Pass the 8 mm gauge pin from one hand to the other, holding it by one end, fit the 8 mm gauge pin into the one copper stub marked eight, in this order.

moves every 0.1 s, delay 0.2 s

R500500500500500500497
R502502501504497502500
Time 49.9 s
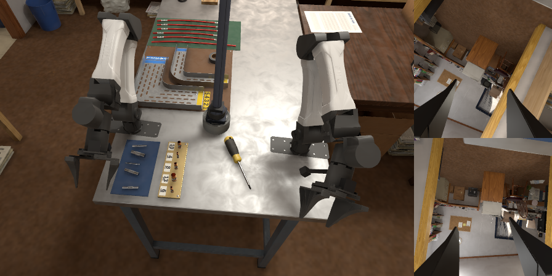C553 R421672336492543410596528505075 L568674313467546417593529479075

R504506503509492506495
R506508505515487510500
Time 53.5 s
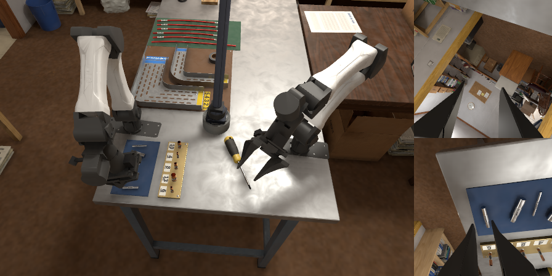C553 R435692349528596496502504600025 L524663342441541430580537453053

R503510498500499498500
R503515496499498498500
R503520497
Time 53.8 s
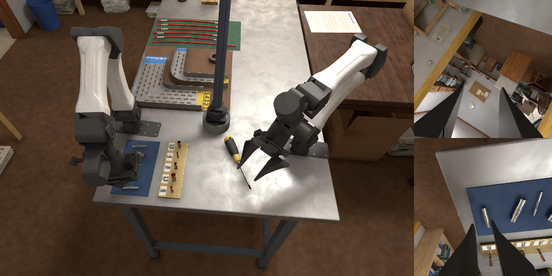C553 R435692349528596496501504600025 L524662342441541430581537454053

R502525500500498498500
R502525502501498498500
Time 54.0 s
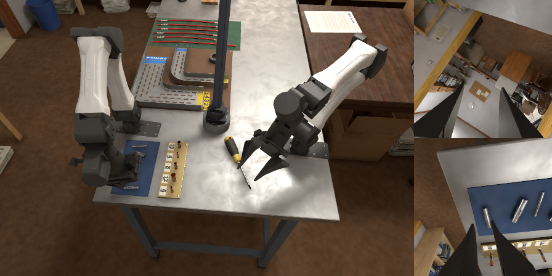C553 R435692348528596495501505600025 L524662342441541430581537454053

R502524502
R502521502
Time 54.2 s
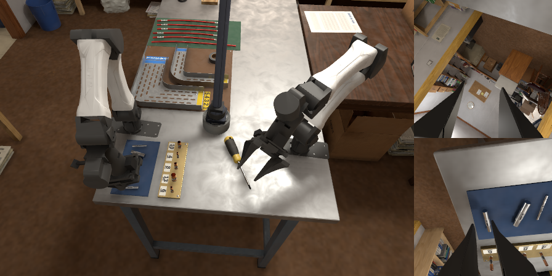C553 R435695348528596496501504600025 L524662342441540430581537454053

R502518501
R502515502501499498500
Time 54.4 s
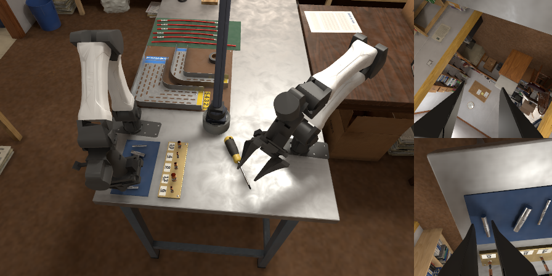C553 R435698349528596496501504600025 L524662342441540430581537454053

R502513502
R502511502
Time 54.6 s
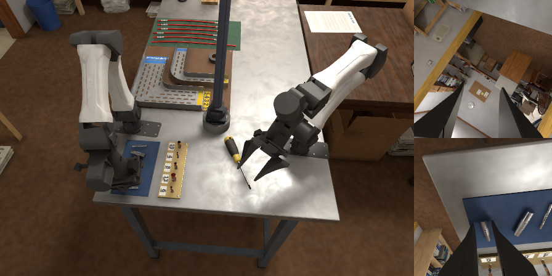C553 R435700349528596496500504600025 L524662342441540430581537454053

hold
hold
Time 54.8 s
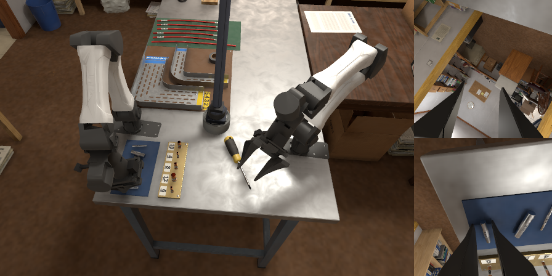C553 R435700349529596496500504600025 L524662342441540430581537454053

R502510502502499499475
hold
hold
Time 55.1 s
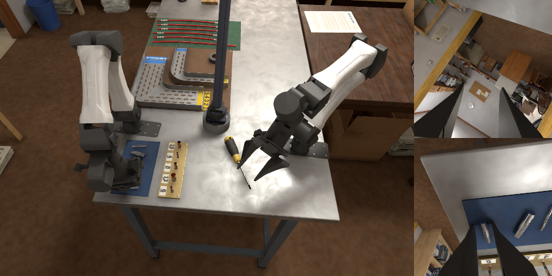C553 R435700349529596496500504600025 L524662342441540430581537454053

R501509499500499499500
hold
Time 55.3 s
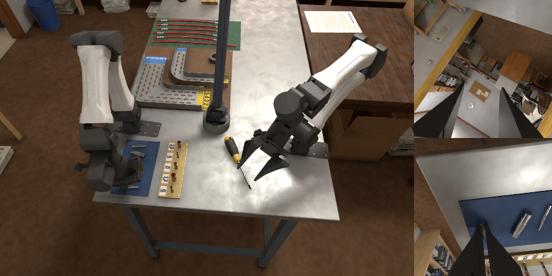C553 R435700350529596498500502600007 L524662342441540430581537454053

hold
R501494502 L497492499499500502500
R502479504 L499496500499500501500
R506464505500499497500
R513451505500498493500 L499497500
R522441499497497488500
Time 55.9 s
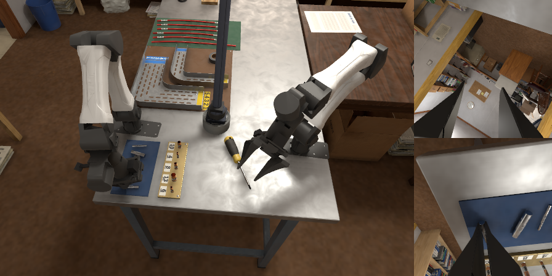C553 R435700350529596498500502600007 L524662342441540430581537453053

R532442497497495483500
R541456500501494478500 L499496499499499501500
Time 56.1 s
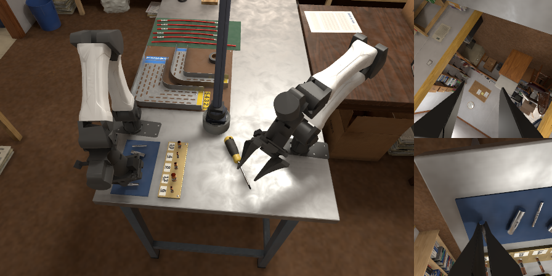C553 R436696351529596499500501600007 L524662342441540430581537453053

R549470504505493473500 L499494498499498502497
R555476504506493470500 L494488497498497505500
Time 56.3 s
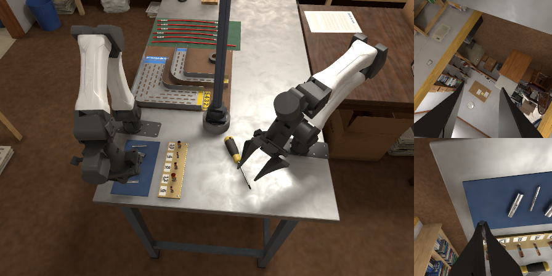C553 R438688349533594496500505600007 L524662342441540430581537453053

R558479502506493468500 L487482497498496508496
R560479496503493467500 L475477504497497511500
